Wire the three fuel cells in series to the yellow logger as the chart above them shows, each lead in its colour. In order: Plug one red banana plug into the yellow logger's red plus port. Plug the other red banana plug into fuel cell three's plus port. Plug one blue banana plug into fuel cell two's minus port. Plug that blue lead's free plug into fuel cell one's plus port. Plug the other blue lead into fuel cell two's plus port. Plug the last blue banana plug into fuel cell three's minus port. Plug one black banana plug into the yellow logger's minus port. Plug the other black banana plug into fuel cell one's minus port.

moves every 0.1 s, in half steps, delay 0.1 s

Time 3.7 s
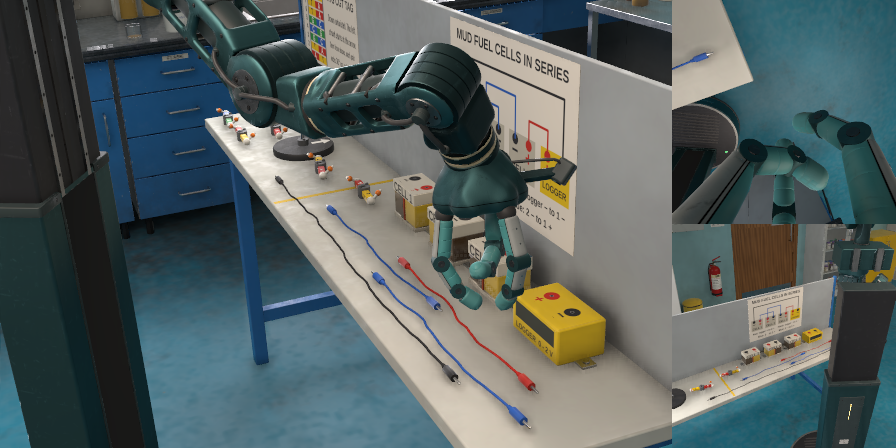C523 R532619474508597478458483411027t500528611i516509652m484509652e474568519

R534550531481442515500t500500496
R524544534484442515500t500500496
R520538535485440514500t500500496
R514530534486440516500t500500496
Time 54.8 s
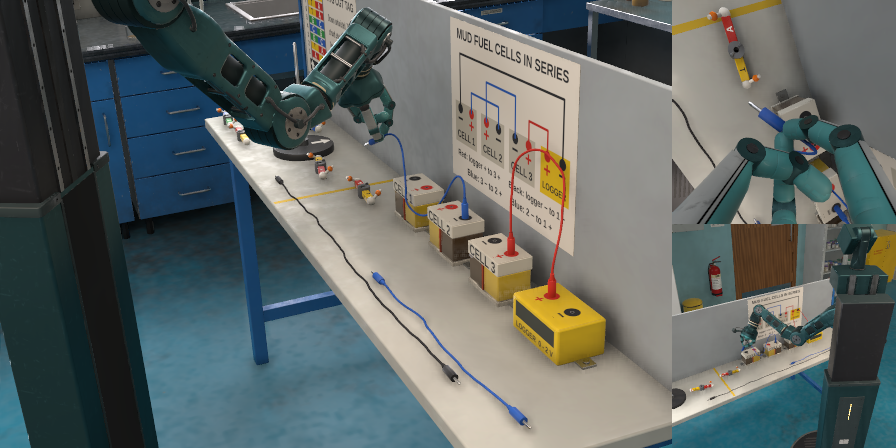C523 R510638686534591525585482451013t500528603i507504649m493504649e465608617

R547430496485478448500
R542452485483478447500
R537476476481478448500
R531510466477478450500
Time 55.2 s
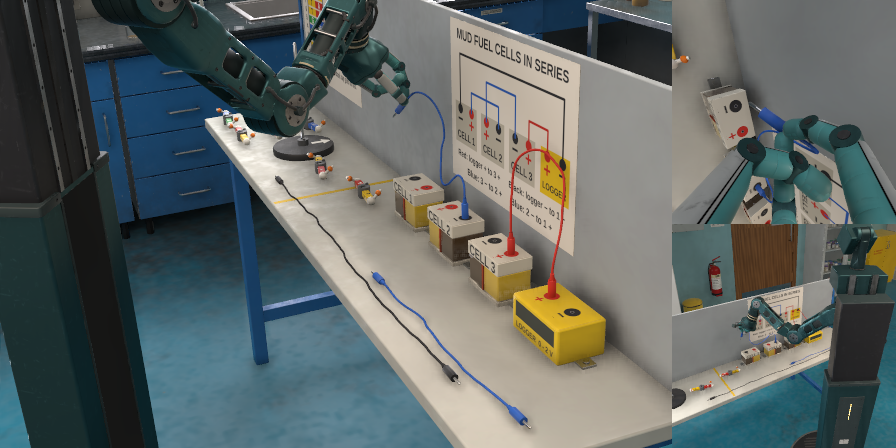C523 R521622685563574524577445468013t500528603i507504649m493504649e464605621

R523540459473476451500
R516570451471476455500
R510586449470476457500
R503588453476480466500
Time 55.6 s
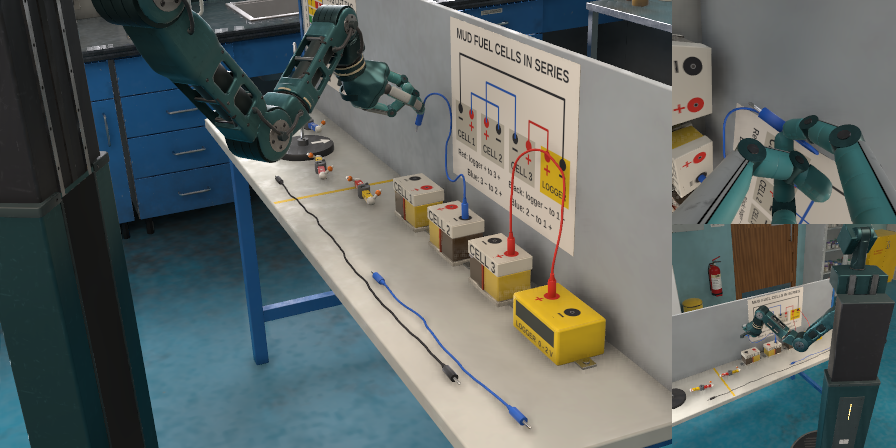C523 R527629677581553525556417493013t500528603i507504649m493504649e456615613

R497576462482484476500
R494560475487490484500
R496544486492494491500
R497524495
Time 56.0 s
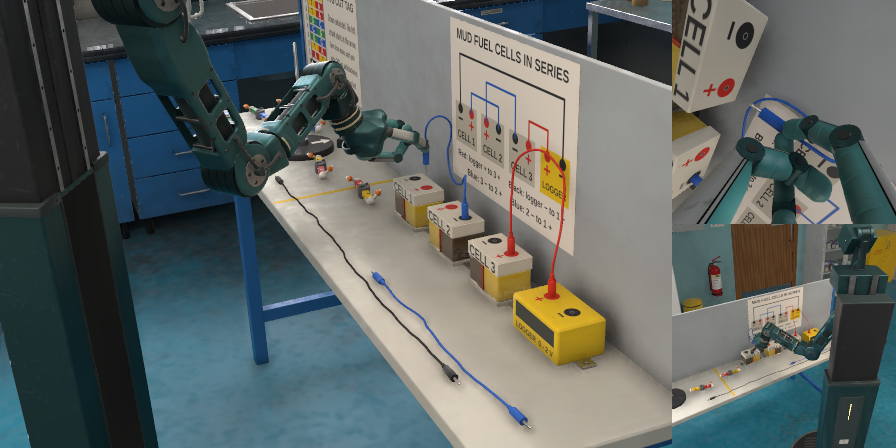C523 R527645669587540529538408512013t500528603i507504649m493504649e448623602

hold
hold
hold
R500506500503500501500
R498510501507500500500
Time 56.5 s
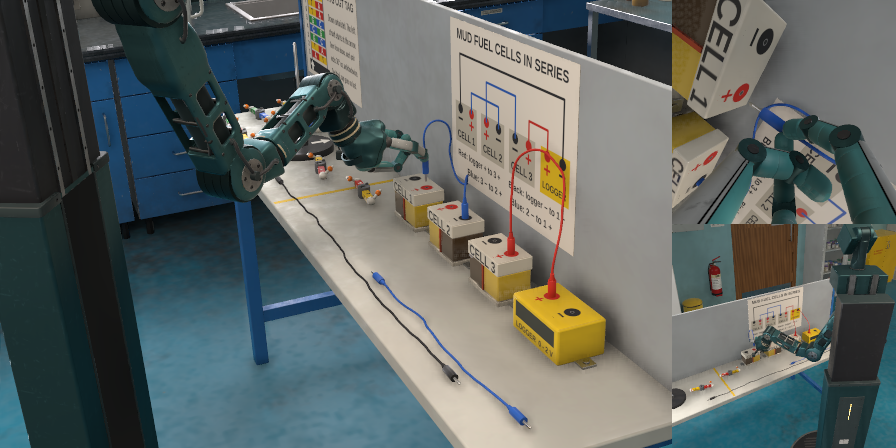C523 R527648668587539529537408514013t500528603i507504649m493504649e446624601

R498514501
R498512501
R500512500
R500510500
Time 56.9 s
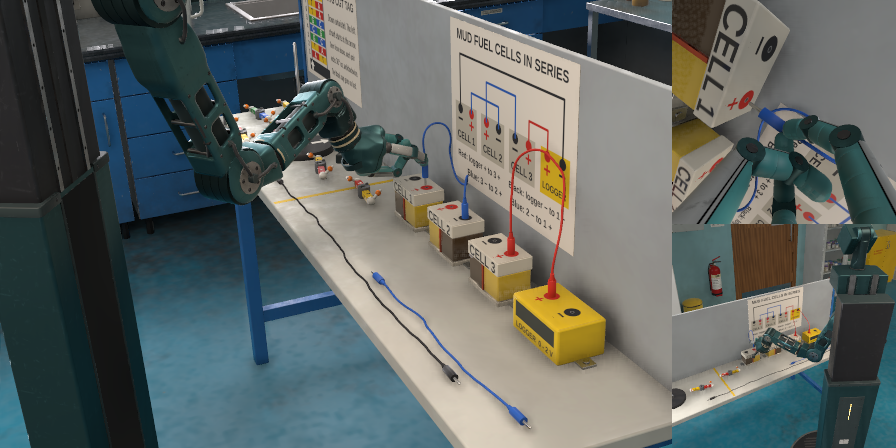C523 R526650669587538530537408511013t500528603i507504649m493504649e446624599

R500510500
R500512500
hold
hold
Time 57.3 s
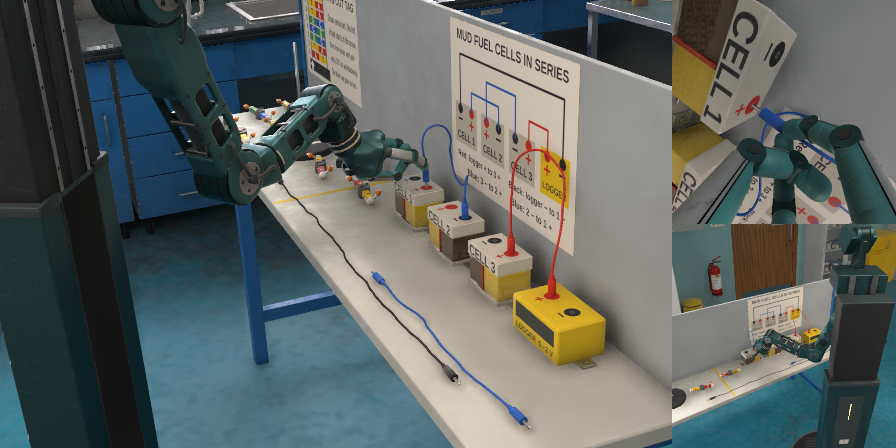C523 R527652669587538531537408511013t500528603i507504649m493504649e446625599

hold
R500510500
R500518500
R499524498
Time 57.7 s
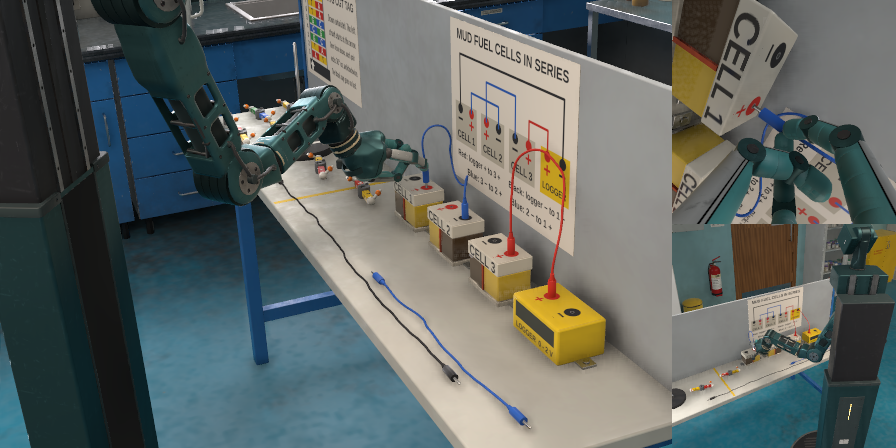C523 R527653669587538531536407510013t500528603i507504649m493504649e446625599

R499524498
R499524498
R499526498
R499528498
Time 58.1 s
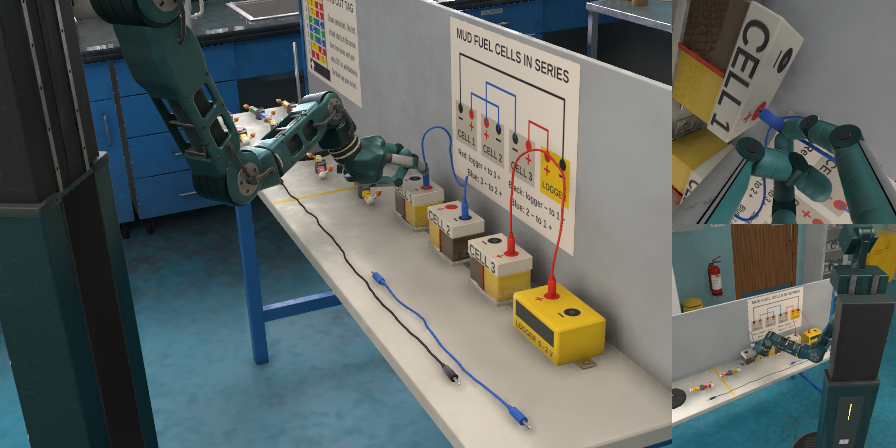C523 R527655669588537531535407510013t500528603i507504649m493504649e445625599

R499528498
hold
Rt500500499
hold
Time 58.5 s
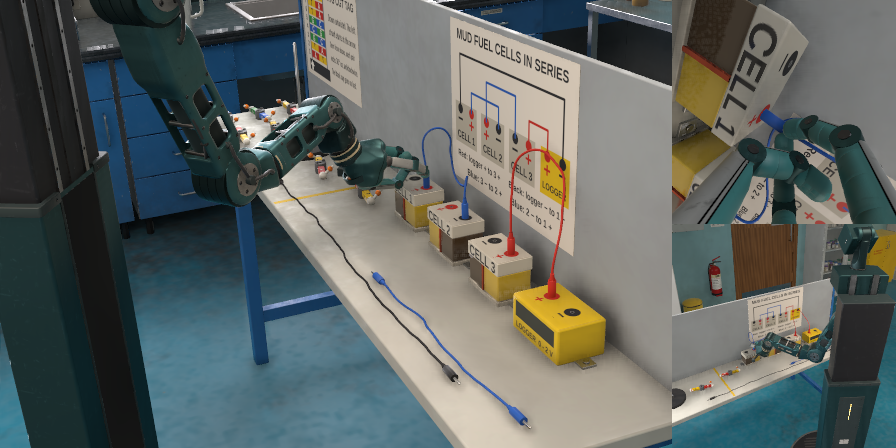C523 R527656669588536531535407509014t500528603i507504649m492504649e445625599

Rt500500501
hold
R497512499
R497504499t500501502
R499502498
R499502498499500503500
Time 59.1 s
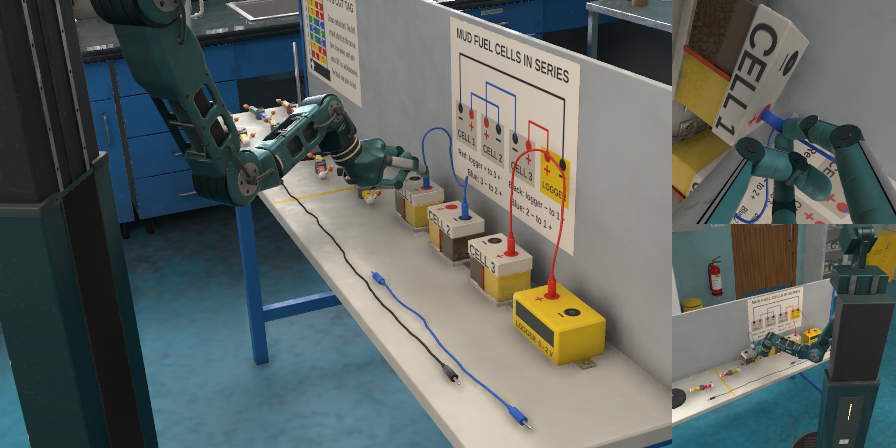C523 R527656669588537531536407510014t500529605i507504649m493504649e445625599

hold
hold
Rt500499497i506504499m494504499
Rt500499498
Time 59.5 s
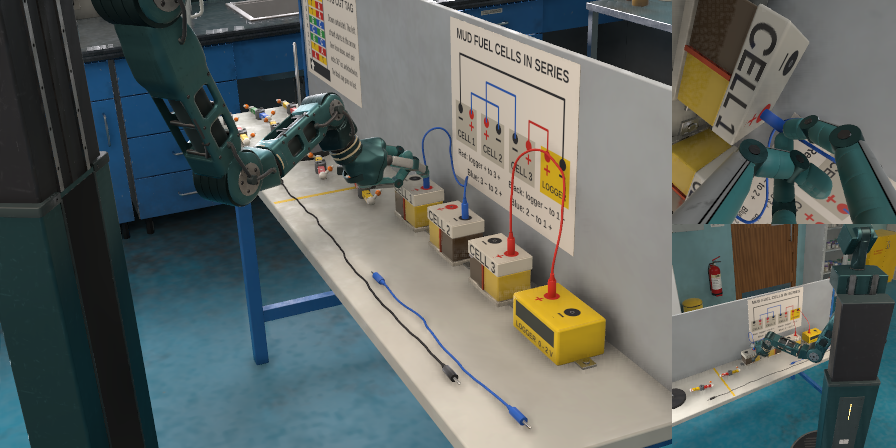C523 R527656669587538531537408510014t500530606i507504649m493504649e445625599

Ri506504499
Rt500500501i509505503m492505502
Ri505503504m496502503
Rt500501502i501501503m498501503
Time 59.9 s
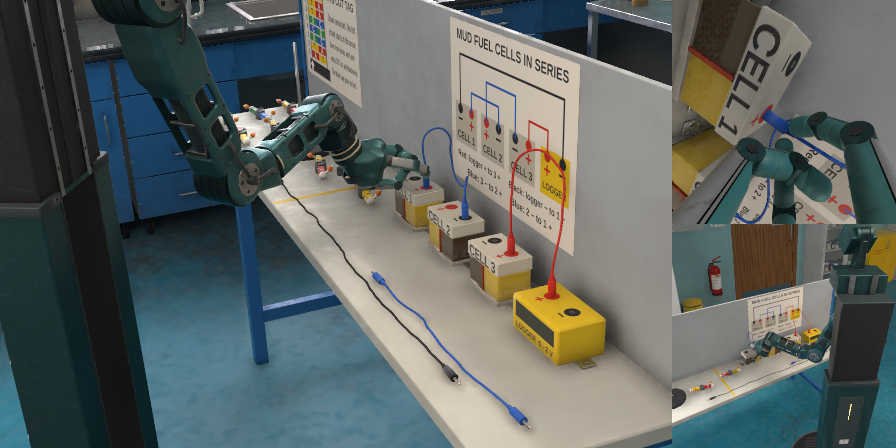C523 R526657669587539530537408511024t500529604i514508648m486508648e445625599

Ri499499502
Rt500500502m501499502
Rt500500501
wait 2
R485494495
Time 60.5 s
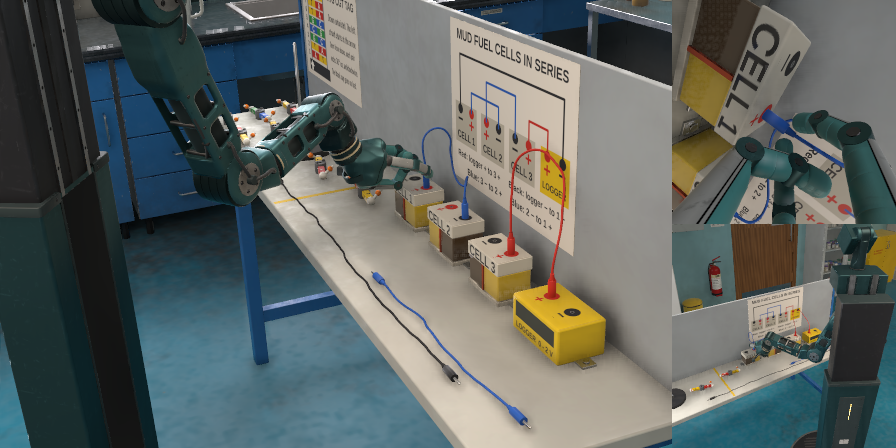C523 R526656669587538531537408510027t500530607i516509652m484509653e445625599

R468488487501502502500
R457486470506510510500
R459488455514518522500
R473498446521526532500
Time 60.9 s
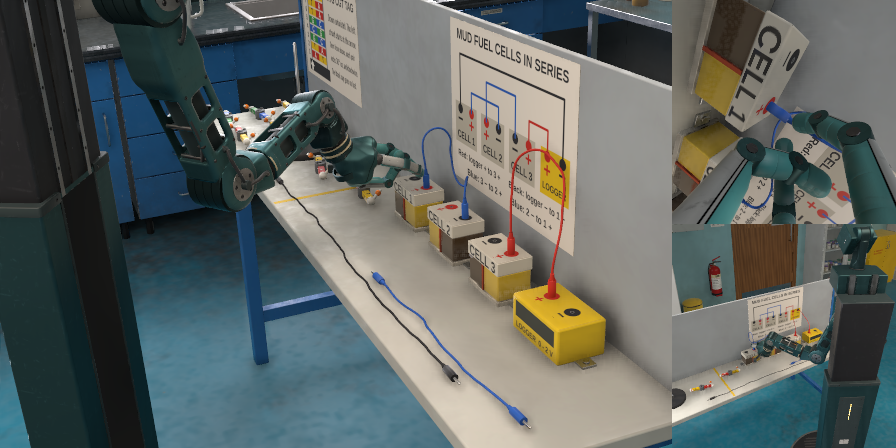C523 R521655665587541529540409508027t500530607i516509652m484509653e442626596

R489510443523532540500
R498516442525536543500
R498518442526536545500
R498518442526536545500
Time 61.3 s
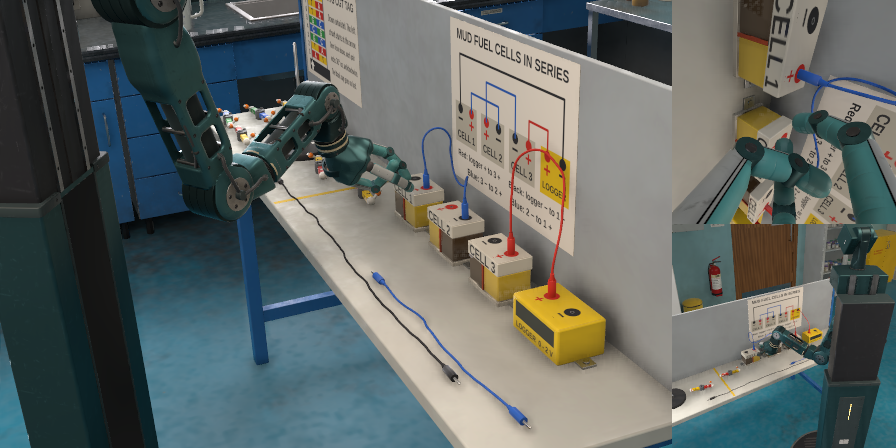C523 R517656653578559519562423482027t500530607i516509652m484509653e442628591

R497518440526536545500
R494516439525538543500
R494514439525538543500
R493512438524536544500
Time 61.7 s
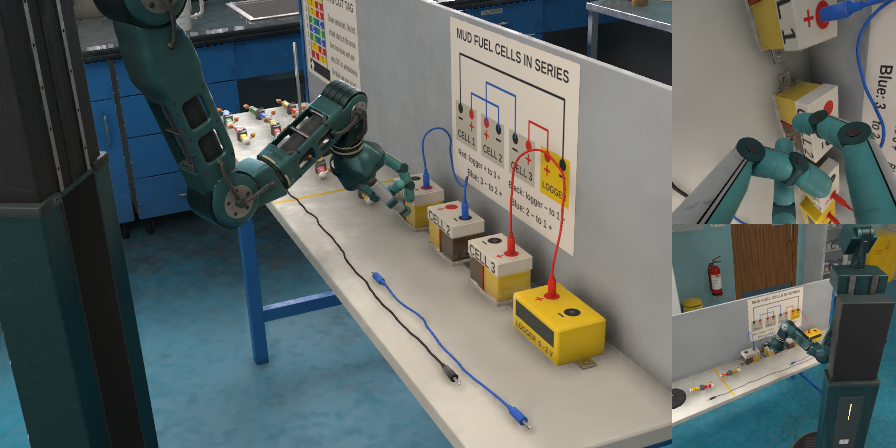C523 R515660641560579514573453451027t500530607i516509652m484509653e444628586

R490510437524536544500
R489506435524536544500
R488502434524536544500
R487500432524536544500
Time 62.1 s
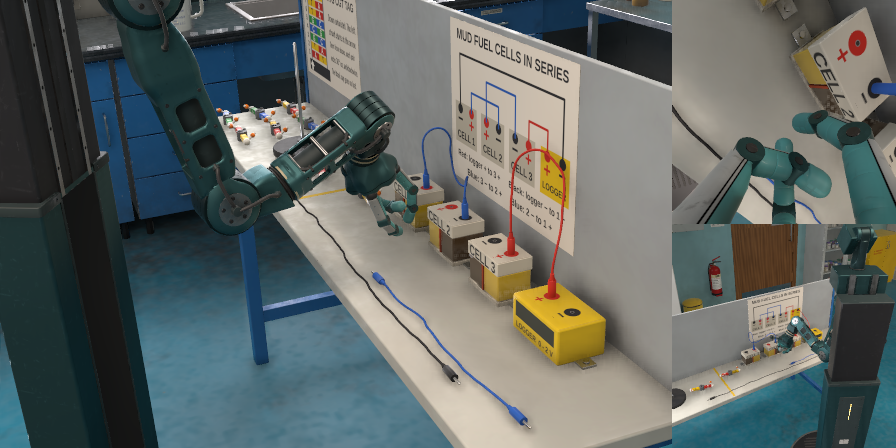C523 R513663627535592516567487426027t500529607i516509652m484509653e446628580

R486498433524536544500
R487498435524536544500
R488500437520534542500
R487504447518530539500
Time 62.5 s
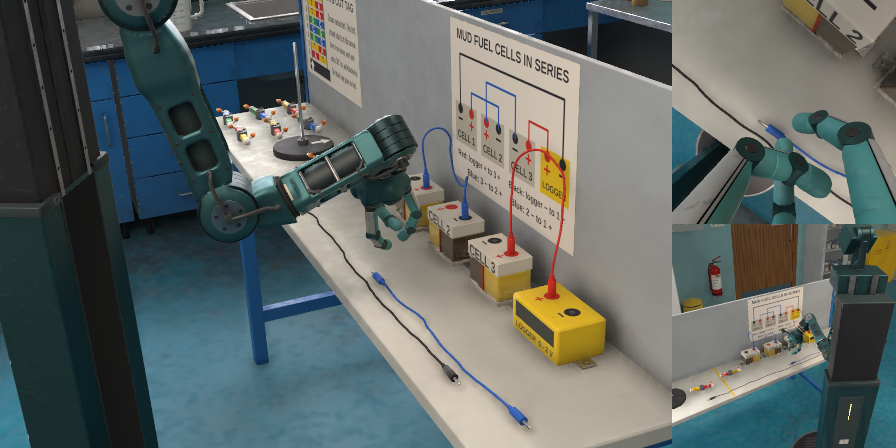C523 R509662613510596528543521412027t500530607i516509652m484509653e447629575

R490510462515526531500
R491520479511518521500
R493526493506512513500
R494518499503506505500
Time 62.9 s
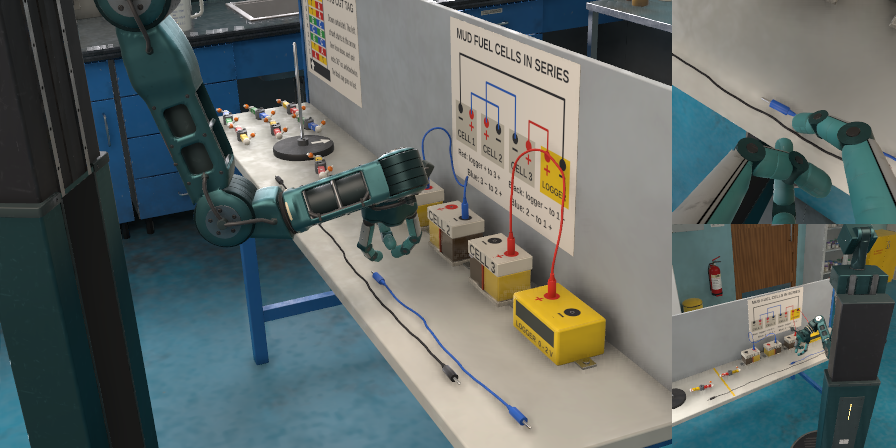C523 R506665605494592538519539410027t500529607i516509652m484509653e448629571

R498506501501502502500
hold
hold
R498516511
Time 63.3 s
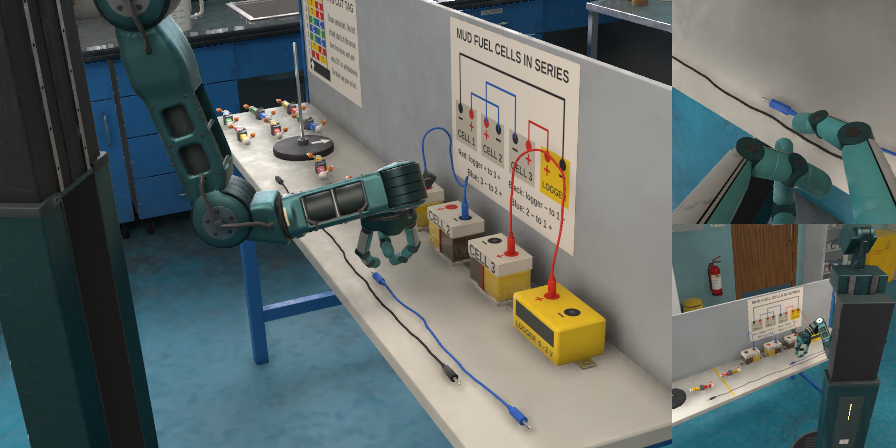C523 R505667605493591540516541410027t500530607i516509652m484509653e447629571

R495534522499502498500
R494544520
R496546512
R499536506500500500500
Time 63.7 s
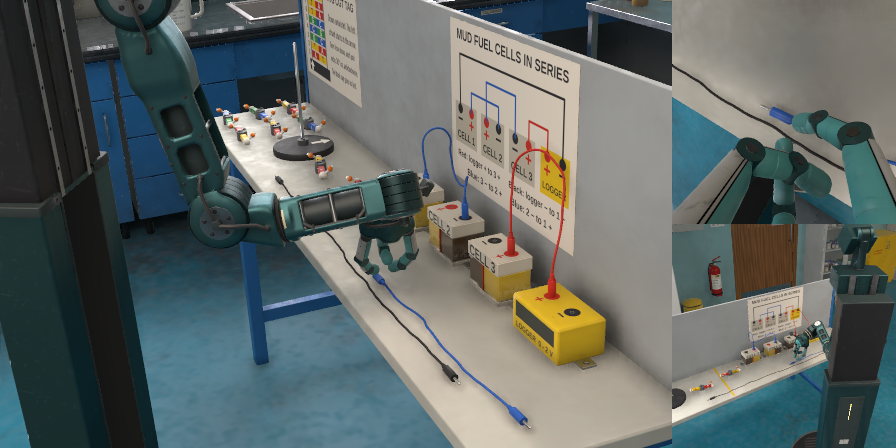C523 R505673608493592540515540410027t500530607i516509652m484509653e445629572

R500522500
R502512499
R502510499
hold
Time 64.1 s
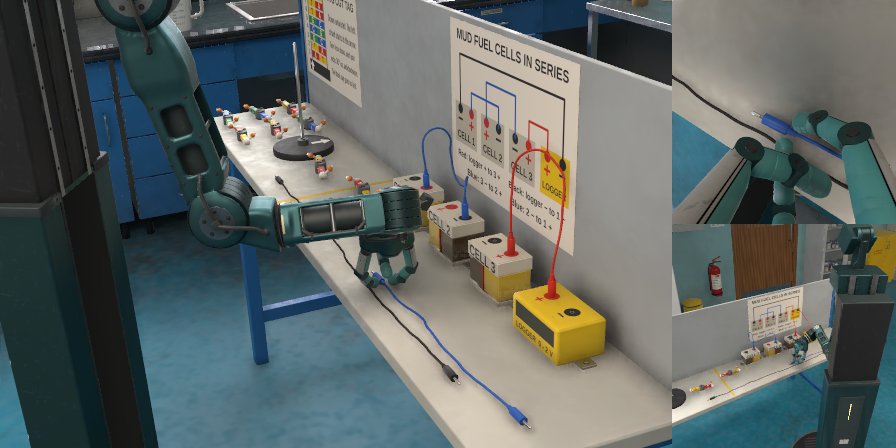C523 R505678609493592540515540410027t500530607i516509652m485509653e445629572

Ri500500501
Rm498501501
Ri501500502m497502501
Ri493496500m507496500
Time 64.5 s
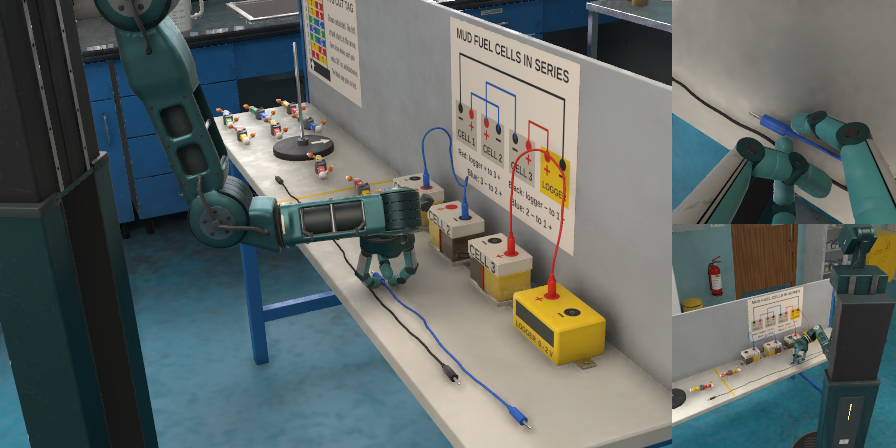C523 R505679609494592540515540410025t500530607i514508652m486508652e445629572

Ri486492492m514492492
Ri488493492m513493492
hold
Ri493497496m506497496
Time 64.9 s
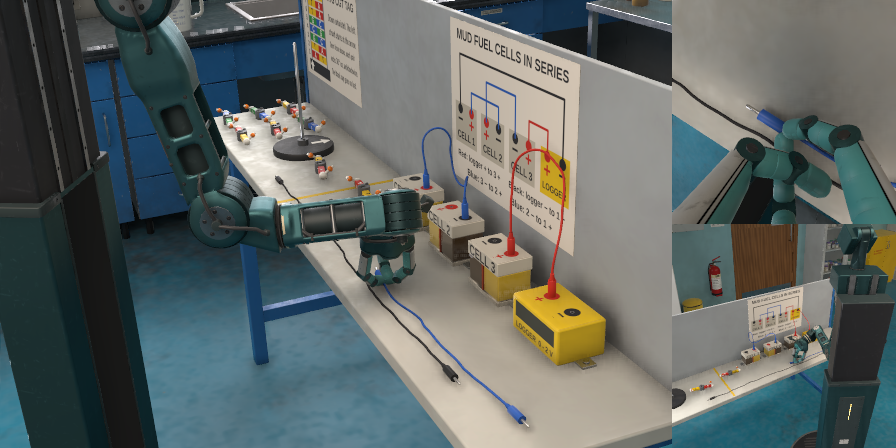C523 R505679609493592540515540410014t500529607i507504649m493504649e445629572

Ri493497497
Ri493497497
Rt500499497i494497497
Ri494498496
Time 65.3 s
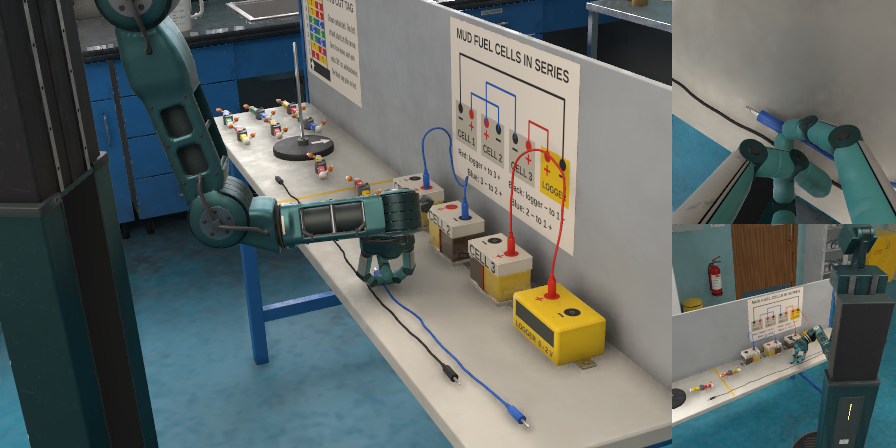C523 R505679609493592540515540410014t500529607i507504649m492504649e445629572

hold
hold
Ri490494493m510494495
Ri487493491m513493491
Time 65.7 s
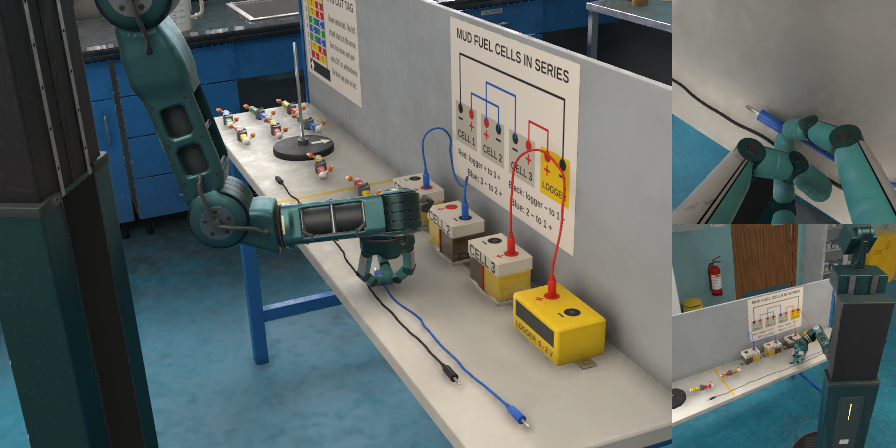C523 R505679609493592540515540410013t500528604i507504649m492504649e445629572

Rt500501501
Rt500501502
hold
hold
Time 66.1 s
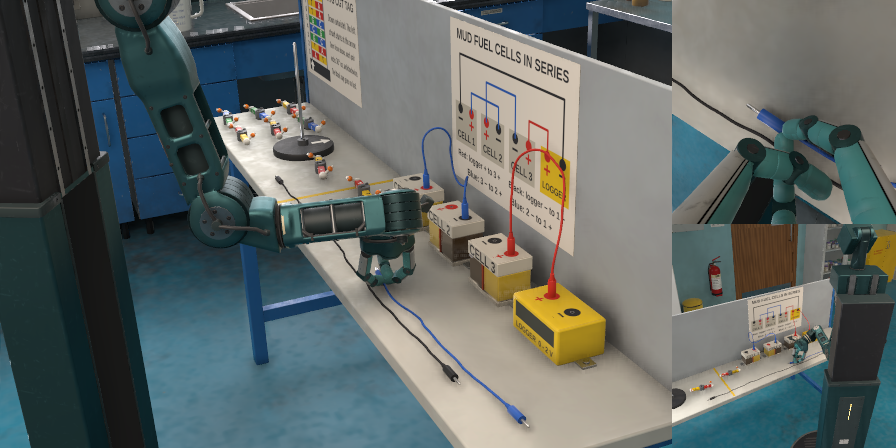C523 R505679609493592540515540410013t500529605i507504649m493504649e445629572

Rt500499498
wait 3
R500482500
R499464503498498497500
R501454513492488484500
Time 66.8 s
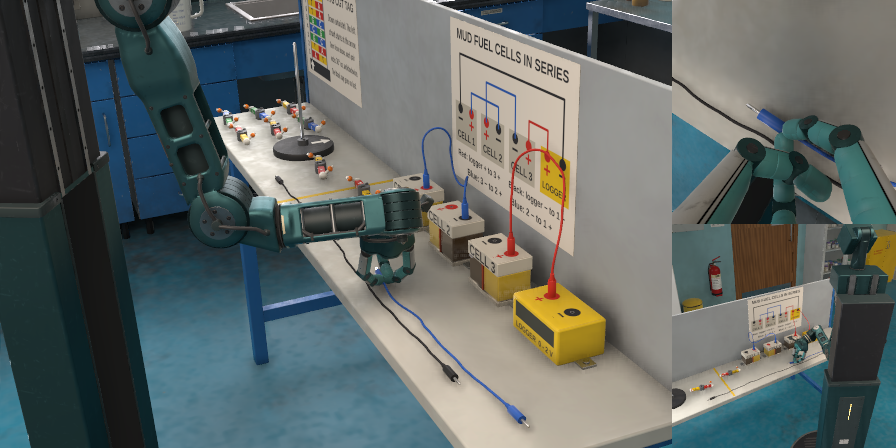C523 R505678609493592540515540410013t500528603i507504649m493504649e445629572

R503452527484476472500
R503458538479468464500
R507468543477466457500
R509476547477466453500
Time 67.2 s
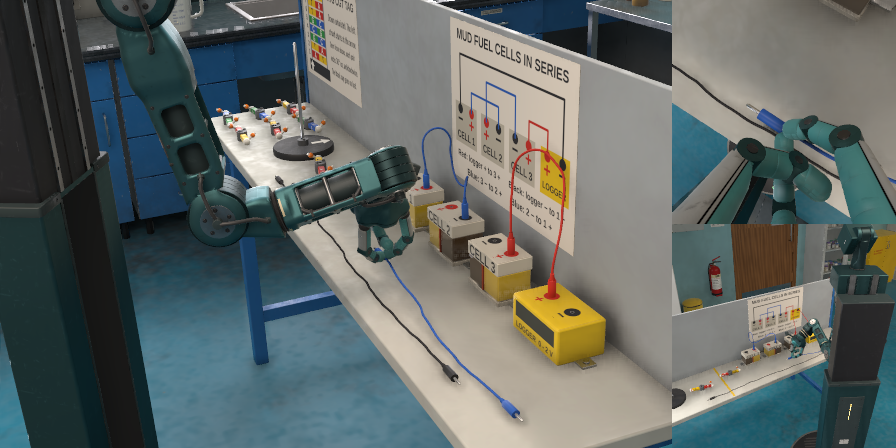C523 R506668613505595530535526410013t500528604i507504649m493504649e444629574

R510478548477466453500
R511476547477466453500
R516474547474466452500
R519472545474466452500
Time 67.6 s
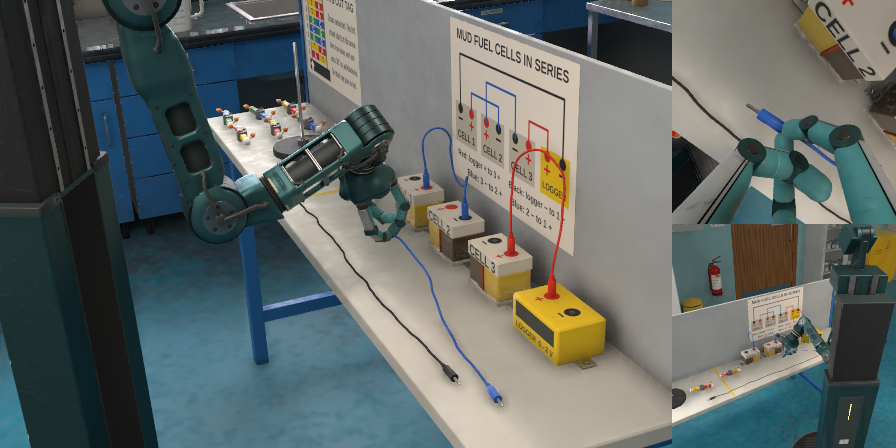C523 R509663623532593518560494420013t500528603i507504649m493504649e442630578

R521470544475466454500
R522466538475464457500
R525462531473462458500
R529462527473462458500
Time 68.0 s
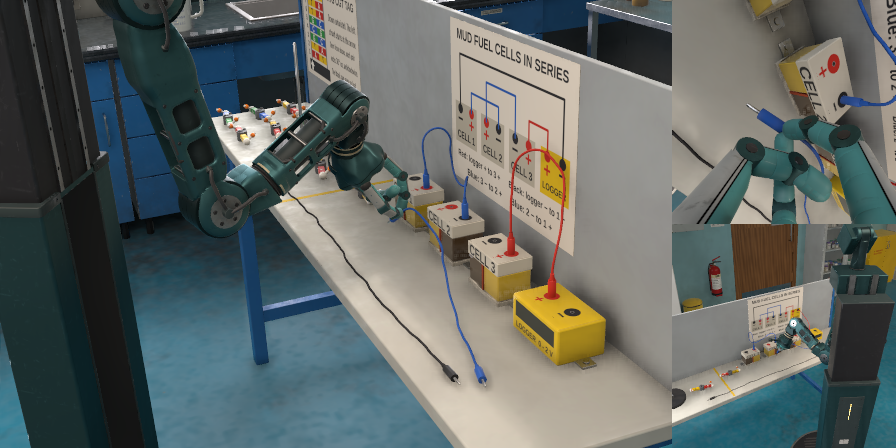C523 R514657632558580512570458442013t500528603i507504649m493504649e441629582

R533464526473464458500
R541468523472464456500
R546472520471466455500
R550480518472468454500
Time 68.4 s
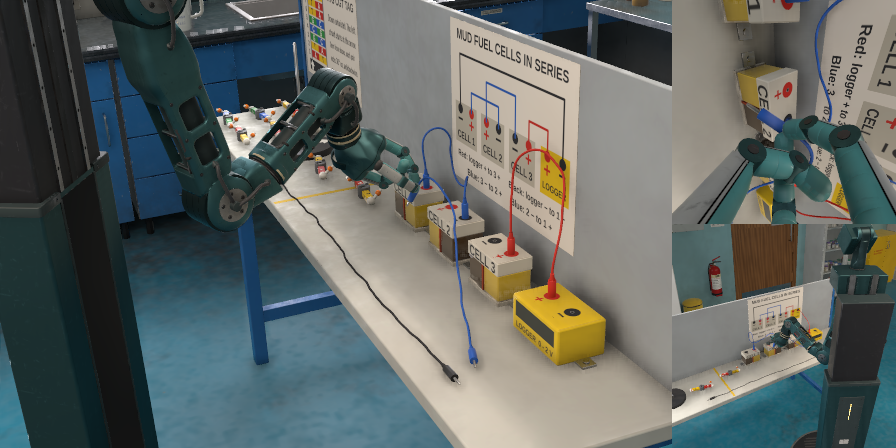C523 R522648637577561517563428473013t500528604i507504649m493504649e442629585

R551488517477470453500
R542498513480474458500
R533506510482478464500
R522516508487484475500
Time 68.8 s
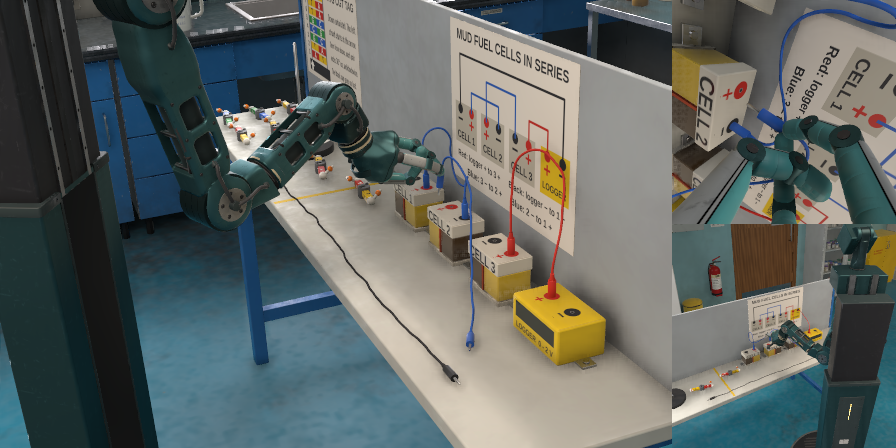C523 R532645641589538526539408499013t500528603i507504649m493504649e441629585

R512522504490490485500
R506516501495496492500
hold
hold
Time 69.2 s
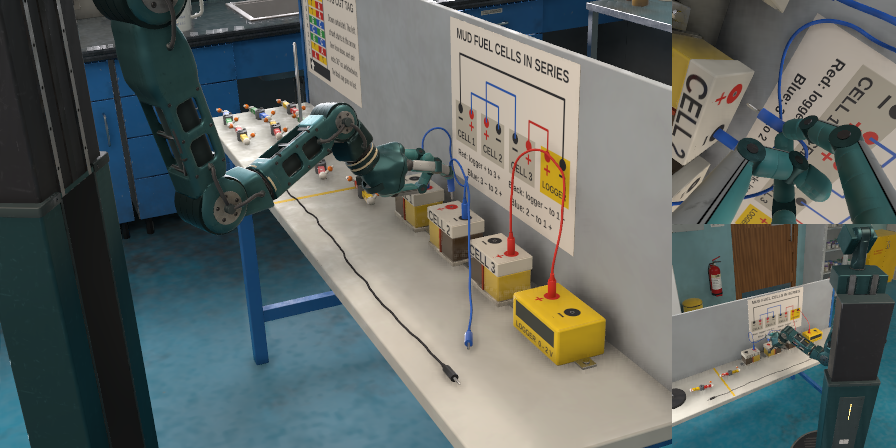C523 R536648643591528531526404510013t500528604i507504649m493504649e440629584

hold
hold
R500506500503500505500
R498512501505500508500
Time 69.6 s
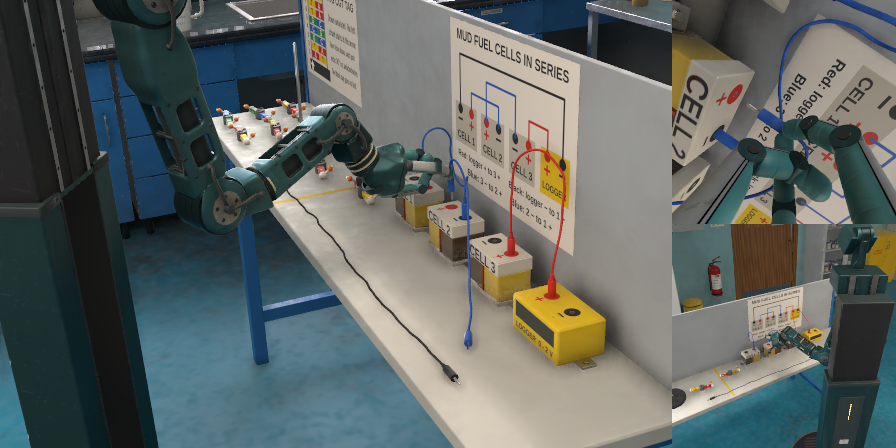C523 R536648643591527531526404510013t500528603i507504649m493504649e440629584

R498514501
R500512500
R500512500
R500512500
